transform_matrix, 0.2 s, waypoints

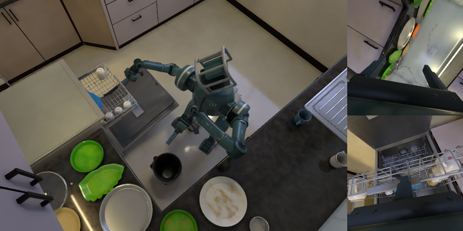R 293 -630 651, 70 -16 -70, 23 97 0, 0. L 502 45 1017, 94 1 -33, 32 23 92, 98. Base. Camera 777 324 2158, -32 -29 -90, -67 75 0
right matrix: -0.679 0.232 0.697 0.293 0.165 0.973 -0.163 -0.630 -0.715 0.005 -0.699 0.651; gripper: 0.000
left matrix: -0.081 0.323 0.943 0.502 0.974 0.226 0.006 0.045 -0.211 0.919 -0.333 1.017; gripper: 0.098
base: 0.000 0.000 0.000

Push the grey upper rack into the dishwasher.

right matrix: -0.623 0.265 0.735 0.339 0.173 0.964 -0.202 -0.638 -0.763 0.001 -0.647 0.650
left matrix: -0.081 0.323 0.943 0.503 0.974 0.226 0.006 0.045 -0.211 0.919 -0.333 1.017
